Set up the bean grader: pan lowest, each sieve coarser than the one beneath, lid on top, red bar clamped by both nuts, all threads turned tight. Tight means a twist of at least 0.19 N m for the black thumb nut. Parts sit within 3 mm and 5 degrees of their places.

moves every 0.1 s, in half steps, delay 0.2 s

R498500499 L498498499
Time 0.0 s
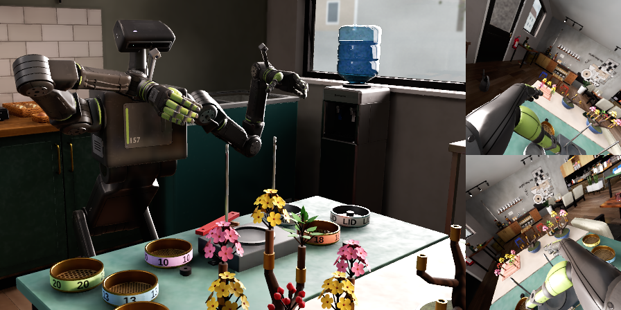C513 R476554618592539497498496400096t515488623i521606624m504606625r487607622l472604602e376530597 L545549712485535408402509519096t515512623i521394624m504394625r487393622l472396602e516608776

hold
Li501500500r500511501l500502501
R500498497 Li502500500m501500500r500542494l502524507
Li502500500m502500500r502564467l506554496
Lr503551448l507561468
Ll505539455
Lr501504479l501511465
Ll500499483
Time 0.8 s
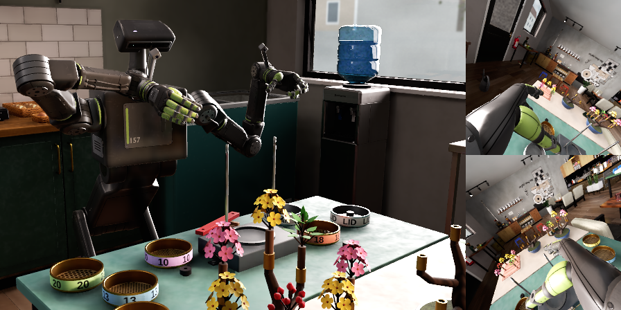C513 R476554618592539497498496400096t515488623i521606624m504606625r487607622l472604602e376530597 L545549712485535408402509519096t515512623i523395624m505394625r488450603l476437606e516608776

Lr500500495
Ll501500497
Ri501500500r500489501l500498501
Ri502500500m501500500r500458494l502476507
Rm502500500r502437467l506446496
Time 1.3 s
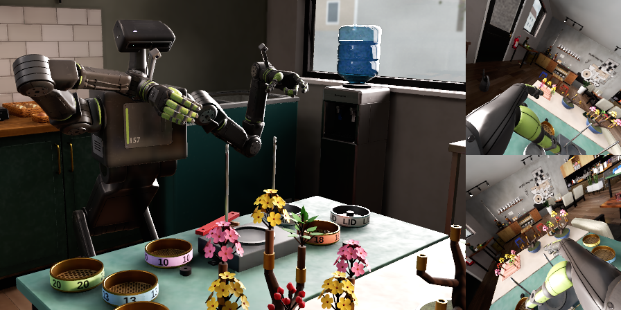C513 R476554618592539497498496400096t515488623i521606624m504606625r487607622l472604602e376530597 L545550712485535408402509519096t515512623i523394624m506394625r490461568l478461561e516608776

Rm502500500r503449447l507439468
Ri501500500r502476456l505461455
Rr501496479l501489465
Rl500501483
Rr500500498
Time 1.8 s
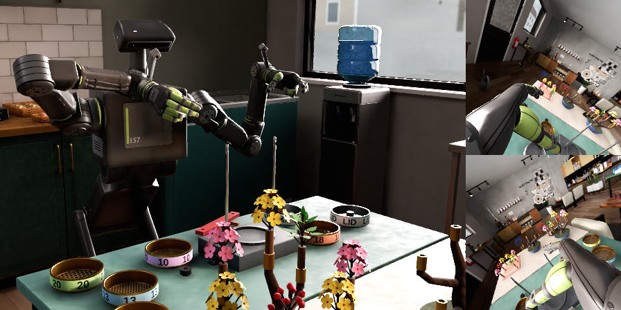C513 R476554618592539497498496400096t515488623i523605624m506606625r490540574l479538577e376530597 L545550712485535408402509519096t515512623i523394624m506394625r490460567l479461560e516608776

Rr500501496l501500497 B495497505
B484490519
Rr500500498 B472481535
Rr500500499 B463476545
L485492506 B462475546
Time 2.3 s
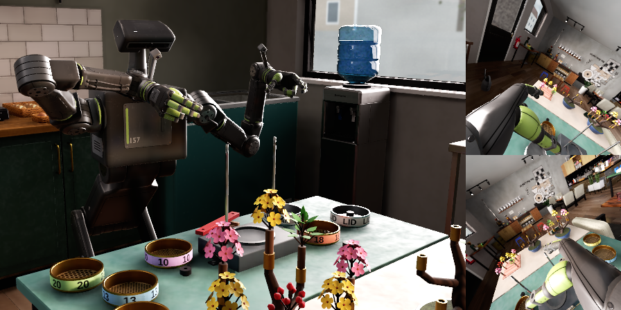C513 R477554620592539499501496400096t515488623i524605624m506606625r490540567l479539560e375530597 L544550715487535407402508517096t515512623i523394624m506394625r490460567l479461560e512608779

B468479538
B482488522
hold
hold
hold
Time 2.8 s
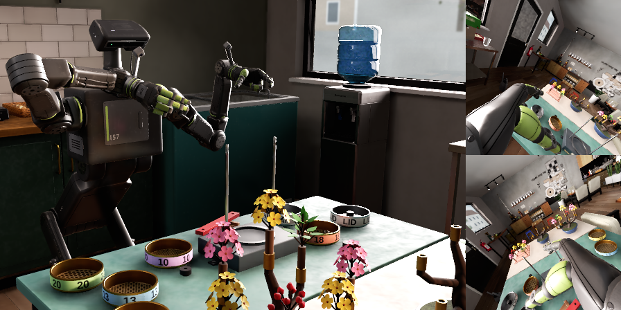C513 R466553638592538511514495401096t515488623i524605624m506606625r490540566l479539560e373530600 L519549742500535406401510503096t515512623i523394624m506394625r490460567l479461560e482608800

hold
hold
hold
hold
hold
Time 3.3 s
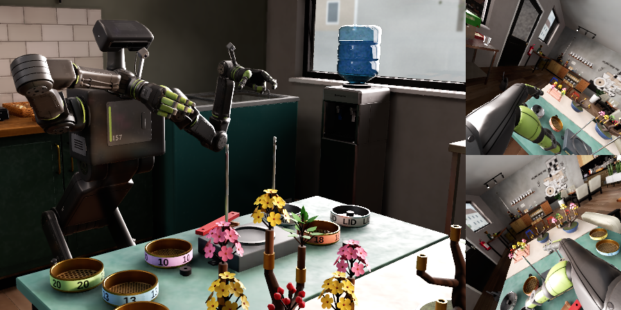C513 R469554637591539512515496401096t515488623i524605624m506606625r490540566l479539560e373530600 L522550741500535406400509503096t515512623i523394624m506394625r490460567l479461560e482608799

hold
hold
R499500499
R499506501507498501500
R500518506517496503500
